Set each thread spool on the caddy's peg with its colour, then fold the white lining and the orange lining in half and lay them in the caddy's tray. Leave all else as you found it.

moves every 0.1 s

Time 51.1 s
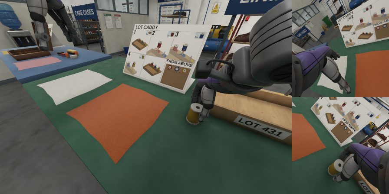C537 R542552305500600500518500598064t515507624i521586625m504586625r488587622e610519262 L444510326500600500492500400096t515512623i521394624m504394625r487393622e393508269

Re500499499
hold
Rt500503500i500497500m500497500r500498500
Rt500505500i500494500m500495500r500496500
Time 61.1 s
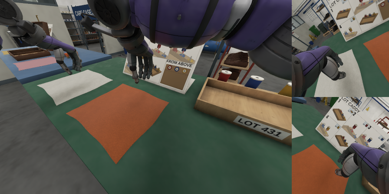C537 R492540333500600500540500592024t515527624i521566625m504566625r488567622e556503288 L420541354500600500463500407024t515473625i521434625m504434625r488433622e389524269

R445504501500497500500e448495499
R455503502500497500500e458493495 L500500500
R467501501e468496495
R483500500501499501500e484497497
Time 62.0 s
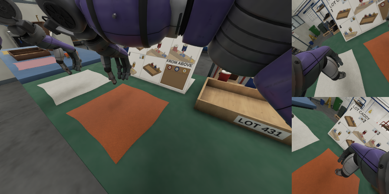C537 R474541334500600500537500593024t515527624i521566625m504566625r488567622e537500286 L420541354500600500463500407024t515473625i521434625m504434625r488433622e389524269

B500505498
B500509496
B500513494
B500517492
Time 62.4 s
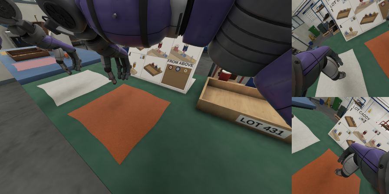C537 R474541334500600500537500593024t515527624i521566625m504566625r488567622e536500286 L420541354500600500463500407024t515473625i521434625m504434625r488433622e389524269

B501521491
B501524490
B501527489
B501530487
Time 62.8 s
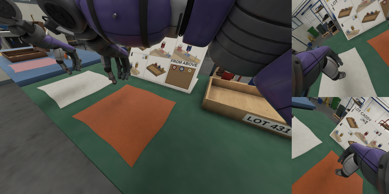C537 R474541334500600500537500593024t515527624i521566625m504566625r488567622e538500286 L420541354500600500463500407024t515473625i521434625m504434625r488433622e391524268

B502533486
B502535485
B502536485
B502538483
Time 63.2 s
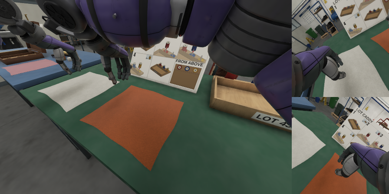C537 R474541334500600500537500593024t515527624i521566625m504566625r488567622e537500286 L420541354500600500463500407024t515473625i521434625m504434625r488433622e389524269

B502539483
B502540482
B502541482
B502541482
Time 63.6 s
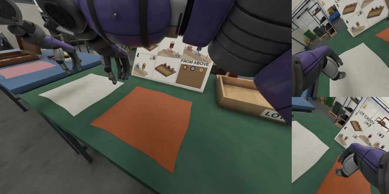C537 R474541334500600500537500593024t515527624i521566625m504566625r488567622e538500286 L420541354500600500463500407024t515473625i521434625m504434625r488433622e391524268

B502541483
B501539483
B501538483
B502537484
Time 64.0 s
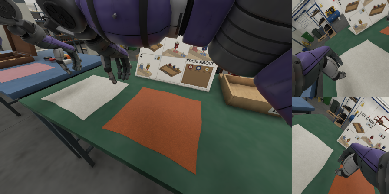C537 R474541334500600500537500593024t515527624i521566625m504566625r488567622e537500286 L420541354500600500463500407024t515473625i521434625m504434625r488433622e389524269

B502536485
B502533486
B501530487
B501528488
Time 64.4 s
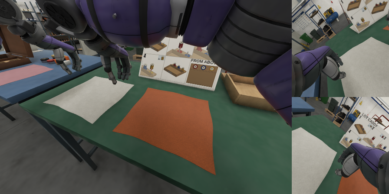C537 R474541334500600500537500593024t515527624i521566625m504566625r488567622e538500286 L420541354500600500463500407024t515473625i521434625m504434625r488433622e391524268

B501525489
B501522490
B501518492
B501514494
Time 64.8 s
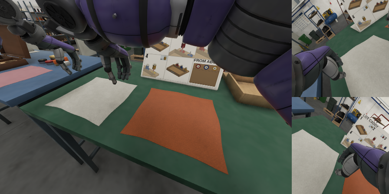C537 R474541334500600500537500593024t515527624i521566625m504566625r488567622e537500286 L420541354500600500463500407024t515473625i521434625m504434625r488433622e390524268

B500510496
B500507497
hold
hold
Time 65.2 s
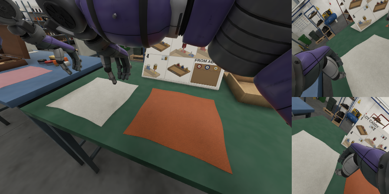C537 R474541334500600500537500593024t515527624i521566625m504566625r488567622e537500286 L420541354500600500463500407024t515473625i521434625m504434625r488433622e390524269

hold
hold
hold
R497511495502500499500 L496511496502500499500
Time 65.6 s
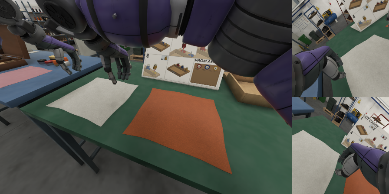C537 R474541333500600500537500593024t515527624i521566625m504566625r488567622e537500286 L420541354500600500463500407024t515473625i521434625m504434625r488433622e389524269

R494521490504501499500 L493521492503500499500
R492526488504501498500 L491526489504500498500
R494522491503500498500 L493521491504501498500
R497513495502500499500 L496513494
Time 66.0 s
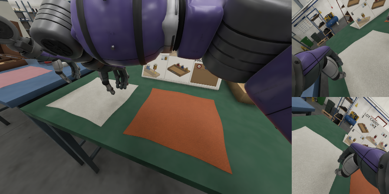C537 R472550330502600506537494593024t515527624i521566625m504566625r488567622e535503287 L417550351502600506463506407024t515473625i521434625m504434625r488433622e384528261

hold
hold
hold
R500510500 L500510500
R500520500 L501520500
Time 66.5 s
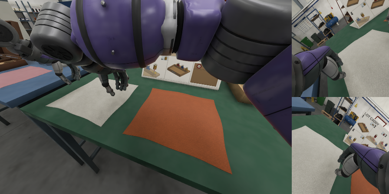C537 R471551329502600506537493593024t515527624i521566625m504566625r488567622e535504287 L417551350503600506462506408024t515473625i521434625m504434625r488433622e383529259

R501523500 L501523500
R501518500 L501518500
R500515500 L500515500
R500513500e499512504 L500514500
